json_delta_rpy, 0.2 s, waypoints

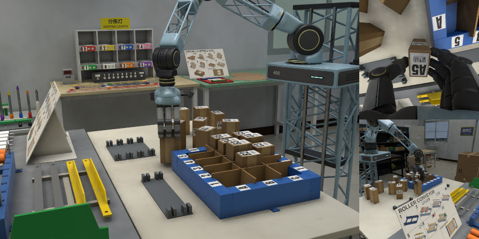R 741 -120 144, 0 0 -100, 56 83 0, 43, tips 0 -35 176, 30 32 178, 0 32 178, -30 32 178. Camera 1575 1032 548, -59 -77 -25, -79 61 -2

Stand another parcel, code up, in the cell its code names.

{"arm": {"position": {"x": 0.2, "y": 2.7, "z": 54.4}, "rotation": {"roll": 0.0, "pitch": 0.0, "yaw": 0.2}, "grip": 0.19, "thumb": {"thumb_x": 0.0, "thumb_y": 8.0, "thumb_z": -1.8}, "index": {"index_x": 0.0, "index_y": -5.3, "index_z": -1.0}, "middle": {"middle_x": 0.0, "middle_y": -5.8, "middle_z": -1.0}, "ring": {"ring_x": 0.0, "ring_y": -5.4, "ring_z": -1.0}}}
